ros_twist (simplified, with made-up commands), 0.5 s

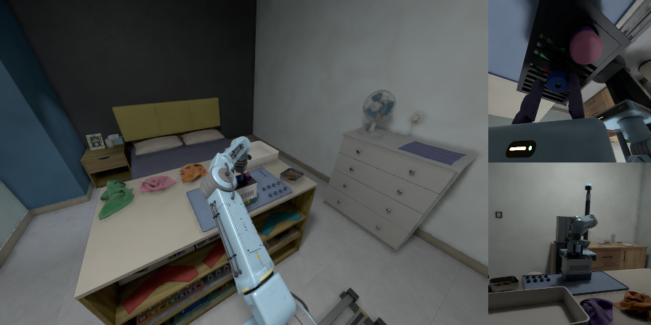R 672 -234 192, 0 0 -100, -74 -68 0, 41. Base. Camera 18 138 728, 74 -44 -50, -51 -86 0

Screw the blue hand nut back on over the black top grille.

twist: {linear: {x: -0.002, y: -0.001, z: 0.109}, angular: {x: 0.00, y: 0.00, z: 0.00}}
gripper: {position: 0.041}
cmd_vel: {linear: {x: 0.000, y: 0.000}, angular: {z: 0.000}}
